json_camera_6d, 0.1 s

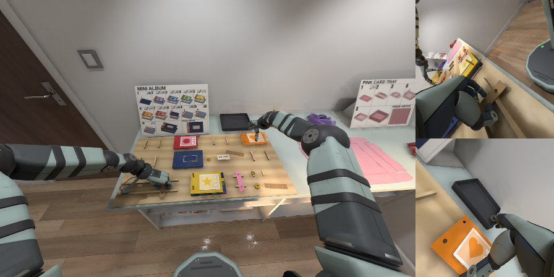R 261 -31 809, -1 70 71, -7 -71 70, 81, tips 13 -23 96, 18 103 96, 3 103 98, -10 103 94. L -197 219 622, -1 71 71, -100 3 -4, 9, tips 15 -23 91, 15 -53 92, 5 -37 57, -8 -34 51. Base. Camera 615, 0 -71 -71
{"right": {"position": [0.261, -0.031, 0.809], "rotation": [-0.997, 0.045, -0.060, -0.074, -0.712, 0.698], "gripper": 0.081, "thumb": [0.013, -0.023, 0.096], "index": [0.018, 0.103, 0.096], "middle": [0.003, 0.103, 0.098], "ring": [-0.010, 0.103, 0.094]}, "left": {"position": [-0.197, 0.219, 0.622], "rotation": [0.050, 0.706, -0.706, -0.999, 0.029, -0.042], "gripper": 0.009, "thumb": [0.015, -0.023, 0.091], "index": [0.015, -0.053, 0.092], "middle": [0.005, -0.037, 0.057], "ring": [-0.008, -0.034, 0.051]}, "base": [0.000, 0.000, 0.000]}

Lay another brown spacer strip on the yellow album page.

{"right": {"position": [0.261, -0.032, 0.809], "rotation": [-0.997, 0.044, -0.061, -0.074, -0.712, 0.698], "gripper": 0.081, "thumb": [0.013, -0.023, 0.095], "index": [0.018, 0.103, 0.096], "middle": [0.003, 0.102, 0.097], "ring": [-0.010, 0.103, 0.094]}, "left": {"position": [-0.197, 0.213, 0.616], "rotation": [0.050, 0.706, -0.706, -0.999, 0.029, -0.042], "gripper": 0.000, "thumb": [0.015, -0.027, 0.088], "index": [0.016, -0.048, 0.089], "middle": [0.005, -0.037, 0.054], "ring": [-0.008, -0.034, 0.050]}, "base": [0.000, 0.000, 0.000]}
